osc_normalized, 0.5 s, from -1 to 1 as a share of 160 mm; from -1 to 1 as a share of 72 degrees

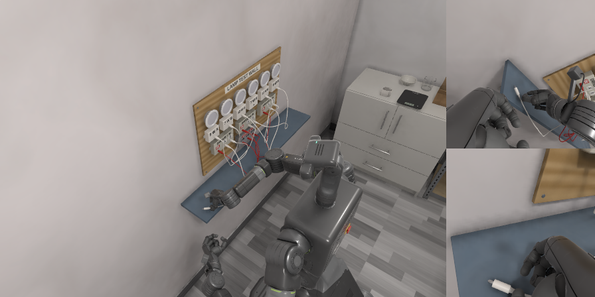R 511 52 908, 30 29 -91, 70 -72 0, 9, tips 18 30 106, 18 64 108, 6 44 74, -10 40 66, -22 39 60. L 317 199 1008, 7 -100 -6, -94 -8 33, 9, tips 17 -30 106, 17 -64 108, 6 -43 74, -10 -40 66, -21 -38 59. Base. Camera -169 691 2149, 49 -55 -68, -78 -63 -5

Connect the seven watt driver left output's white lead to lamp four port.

[0.085, 0.084, -0.163, 0.000, 0.000, 0.000, 0.82, 0.000, 0.000, 0.000, 0.000, 0.000, 0.000, 0.000, 0.000, 0.000, 0.000, 0.000, 0.000, 0.000, 0.000, 0.000, 0.000, 0.002, 0.000, 0.000, 0.000, 0.000, 0.82, 0.000, 0.000, 0.000, 0.000, 0.000, 0.000, 0.000, 0.000, 0.000, 0.000, 0.000, 0.000, 0.000, 0.000, 0.000, 0.000, 0.000, 0.000]
